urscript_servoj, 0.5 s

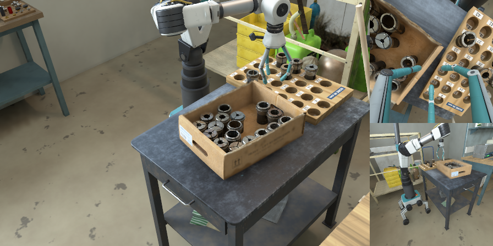R joints 124 38 -101 113 109 -86 -15, 571 -105 938, 1 1 -100, 5 100 1, 63, tips 0 -38 199, 33 19 199, -33 19 199. Torso joints 224. Base. Camera 1325 -1201 1771, -60 50 -62, 68 73 -8
servoj([2.1703, 0.6628, -1.7711, 1.9702, 1.9041, -1.4993, -0.2585])
rq_move(163)
set_thumb([0.000, -0.038, 0.199])
set_index([0.033, 0.019, 0.199])
set_middle([-0.033, 0.019, 0.199])
set_torso([0.224])
set_base([0.000, 0.000, 0.0000])

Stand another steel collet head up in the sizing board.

servoj([2.1404, 0.7948, -1.8248, 1.9193, 1.8368, -1.5184, -0.5746])
rq_move(164)
set_index([0.032, 0.019, 0.199])
set_base([0.000, 0.000, -0.0001])
